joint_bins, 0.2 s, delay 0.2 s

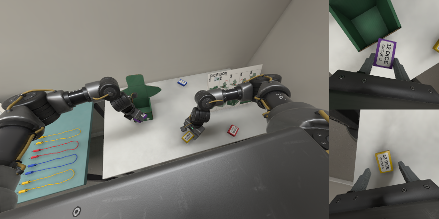R joints 61 43 -100 119 -69 -28 44, 335 -242 75, -5 9 -99, 89 46 0, 76. L joints 72 16 -93 96 -71 -20 119, 490 48 147, 9 -21 -97, -72 -69 8, 49. Torso joints 942. Base. Camera 118 -18 765, 53 -14 -84, -26 -97 0

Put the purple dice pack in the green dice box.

127 128 128 127 129 128 127 177 140 110 117 93 126 148 142 91 129 128 128 128
